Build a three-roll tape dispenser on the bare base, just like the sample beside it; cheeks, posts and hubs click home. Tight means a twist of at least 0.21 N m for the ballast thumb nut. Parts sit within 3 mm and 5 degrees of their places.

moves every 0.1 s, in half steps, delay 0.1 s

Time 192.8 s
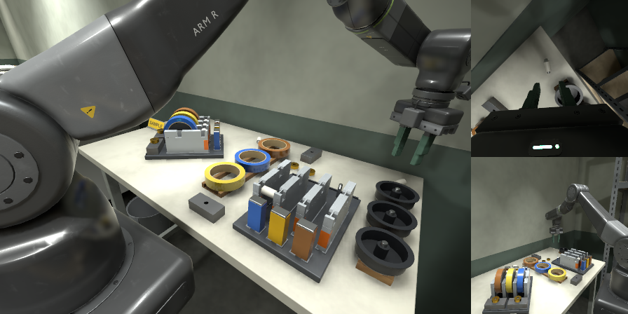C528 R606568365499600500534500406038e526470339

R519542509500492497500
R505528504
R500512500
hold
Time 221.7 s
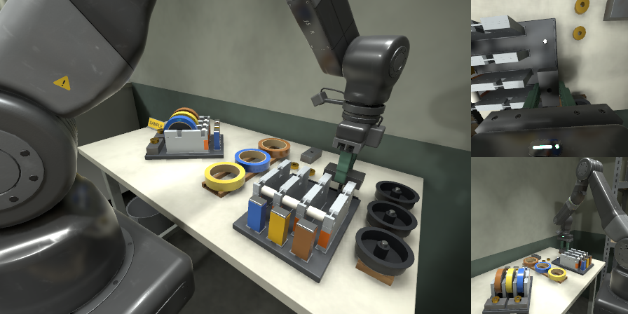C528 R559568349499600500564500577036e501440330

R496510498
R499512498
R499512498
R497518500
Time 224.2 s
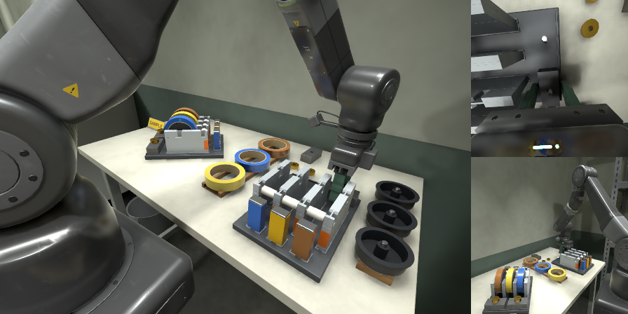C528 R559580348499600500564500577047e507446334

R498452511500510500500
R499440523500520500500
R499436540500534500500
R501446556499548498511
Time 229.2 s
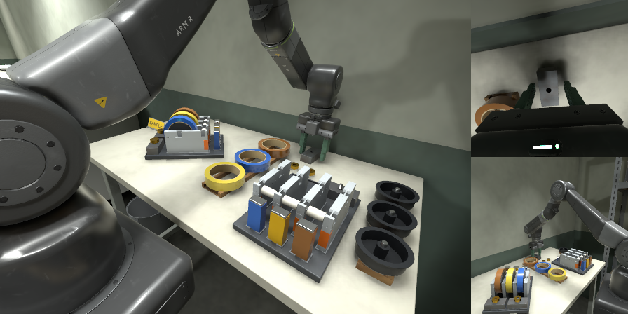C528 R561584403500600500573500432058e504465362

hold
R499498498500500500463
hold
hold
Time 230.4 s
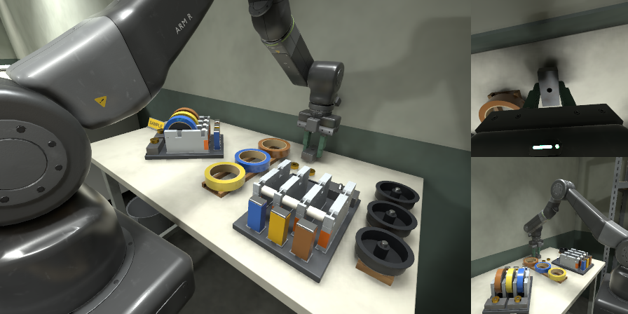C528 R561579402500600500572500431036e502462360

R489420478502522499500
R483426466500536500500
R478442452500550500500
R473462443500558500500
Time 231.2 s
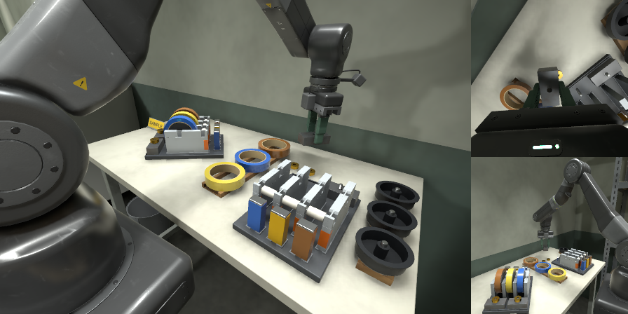C528 R552562382500600500507500400036e493443344

R470488438500566500500
R470490438500564500500
R471498439500562500500
R473508445500558500500
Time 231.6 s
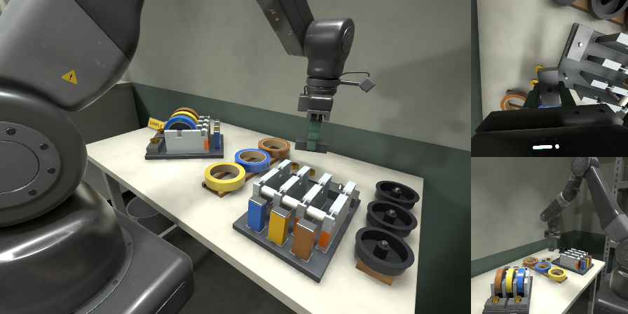C528 R546561369500600500460500408036e489437337

R478518456500548500500
R484526467500534500500
R490526483500518500500
R495520494500506500500
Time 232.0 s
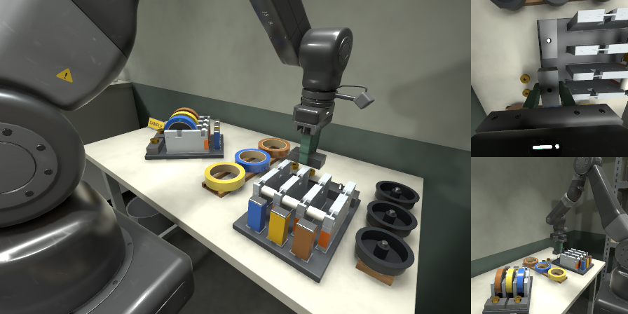C528 R543567362500600500437500422036e490436336

R498508497500502500500
hold
hold
hold
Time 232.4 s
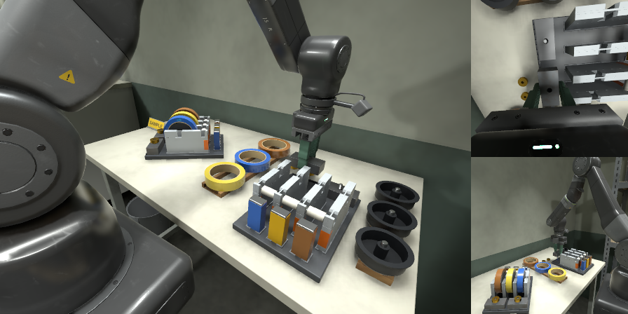C528 R543568362500600500436500423036e491437336

hold
R497504500
R497510500499500498500
R499514498
R499512498
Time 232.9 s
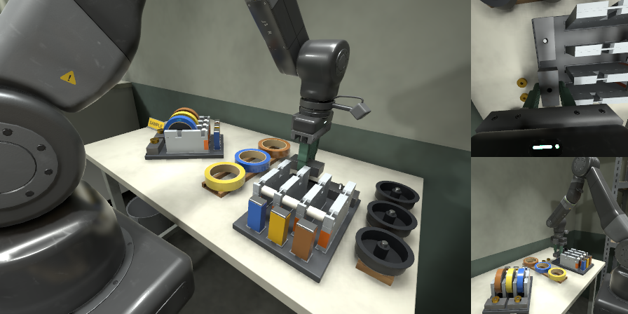C528 R543571362500600500436500423036e492438338

R499518498
R497524500
R497528500
R497530500
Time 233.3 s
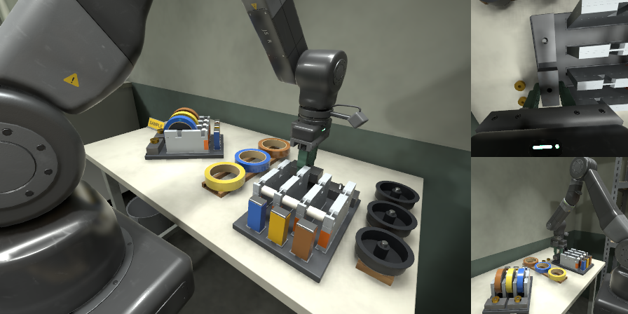C528 R543574362501600500437500423036e494440339

R497538500
R497544500
hold
hold
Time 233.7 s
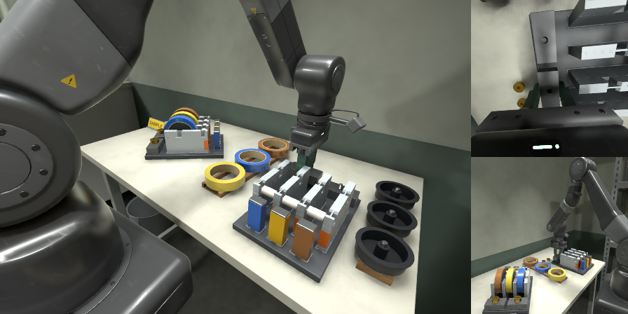C528 R543580362500600500436500423036e497444342

R498496497
hold
hold
R497498500500502500511
hold
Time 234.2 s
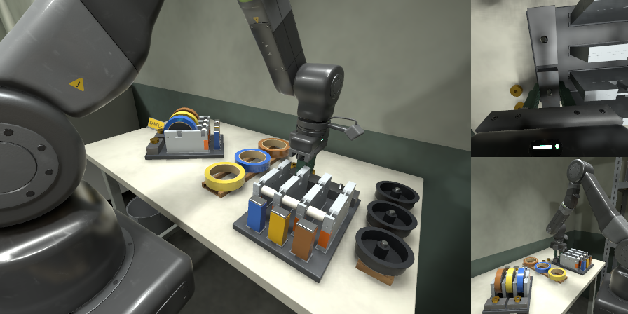C528 R543580362500600500436500423036e497444342

hold
hold
hold
hold
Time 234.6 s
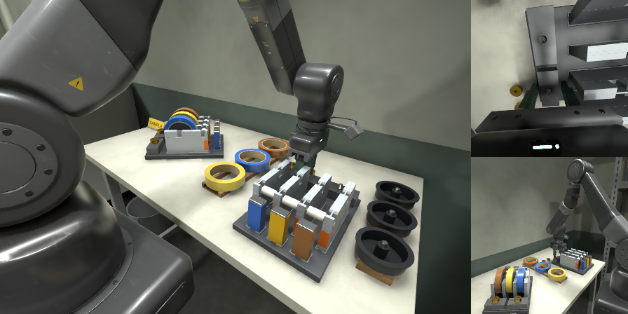C528 R543580362500600500436500423047e497443342

hold
R499486498500498500500
R499472498500496500500
R498450501500488500500
R501436504500476500500
R503438508500458500500
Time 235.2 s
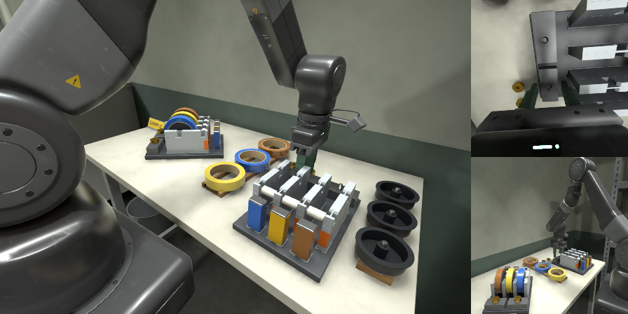C528 R543573362500600500441500419047e492438338

R504450509500444500500
R505470511500434500500
R505486511500430500500
R505496511500428500500
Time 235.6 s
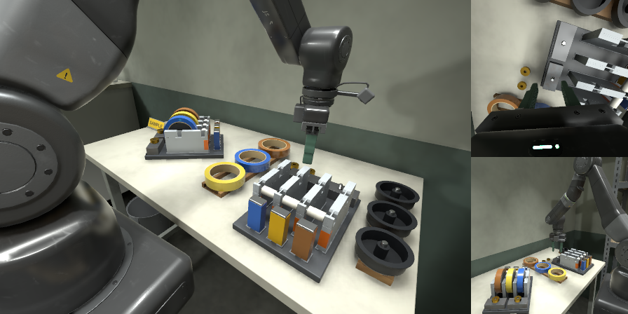C528 R544564364500600500480500402047e490436336

R507498513500428500500
R507498513500428500500
R505498511500428500500
R505498511500426500500
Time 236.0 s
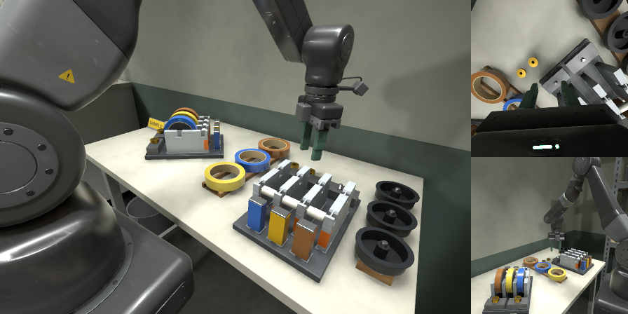C528 R546564367500600500533500406047e490437337

R507498513500426500500
R505500511500428500500
R505498511502428499500
R507496513502428499500
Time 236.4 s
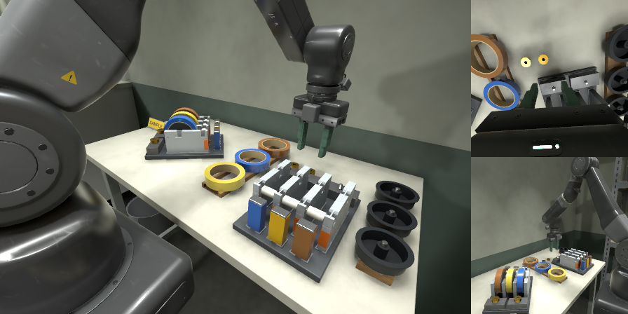C528 R548564370500600500577500436047e491438339

R507498513500428500500
R505500511500428500500
R505498511500426500500
R505496511500426500500
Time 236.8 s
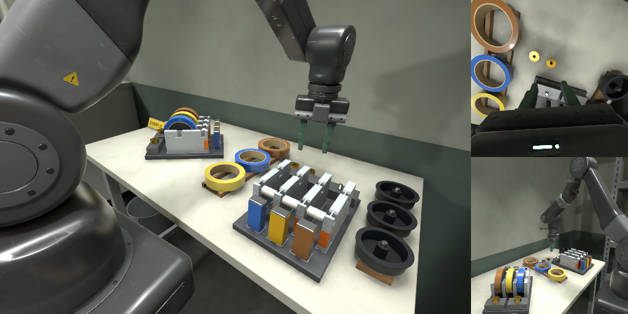C528 R549564373500600500599500485047e492440340

R505498511500428500500
R507498513500428500500
R507498513500428500500
R505498511500428500500
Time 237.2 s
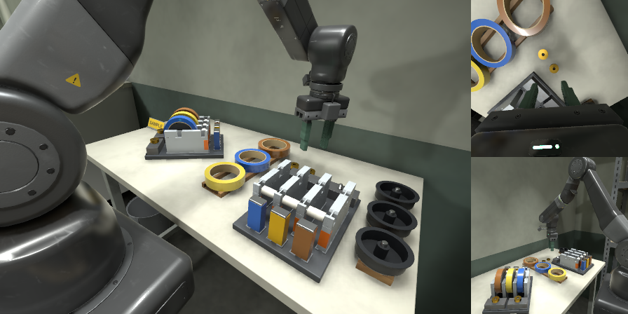C528 R551563375499600500592501538047e493441342

R505500511502428499500
R505512511502430499500
R505526511499436498500
R504540509499450498500
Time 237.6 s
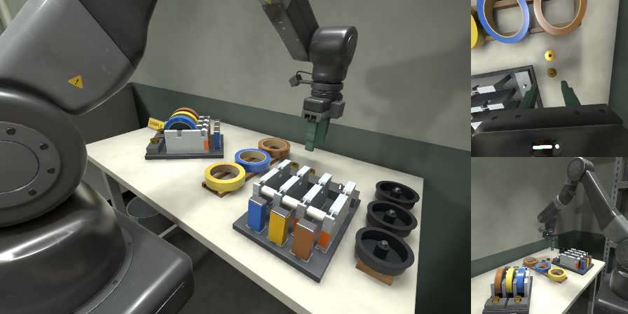C528 R552565378499600500561500579047e495444344

R502548506500464500500
R501542502502480499500
R499528498502492499500
R497512500
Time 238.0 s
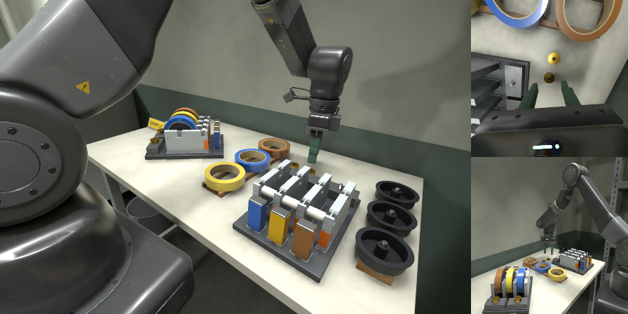C528 R553574379500600500541500591047e498448348

R497504500
hold
hold
hold
R499520498500502500500
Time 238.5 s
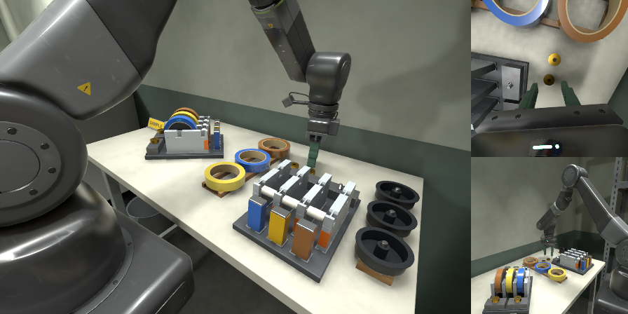C528 R553576379500600500541500591047e499449348

R498542497
R496548498
R497538500
R497520500
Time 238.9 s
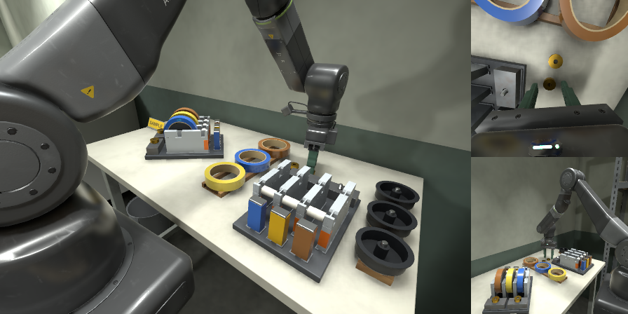C528 R553584379500600500541500591047e502454351

hold
hold
R499498498500502500460
R499498498500502500460
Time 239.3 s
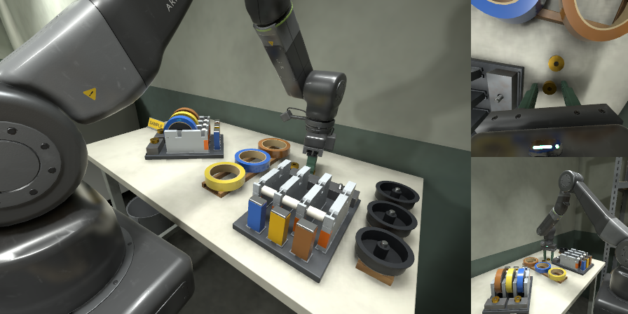C528 R553586379500600500542500591047e502454352

R499498498500500500460
hold
R497498500500500500468
hold
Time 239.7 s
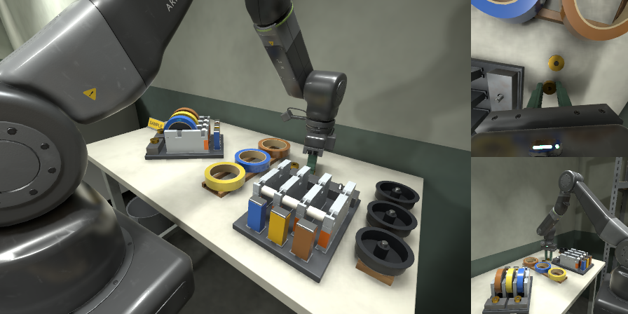C528 R553585379500600500542500591026e502454351

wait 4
R499486498
R499470496500498500500
R501448487500492500500
R502432476500484500500
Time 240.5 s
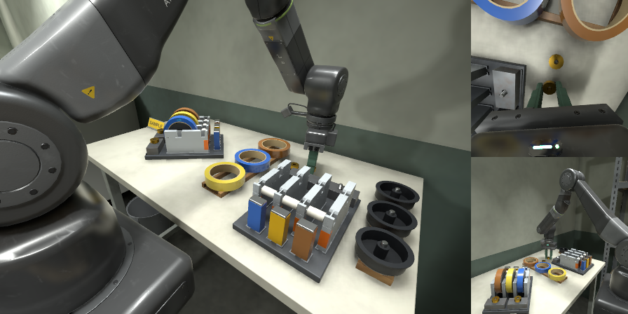C528 R553580378500600500540500592026e500450349

R508420457500470500500
R513420439500458500500
R515432422500446500500
R516450412500438500500
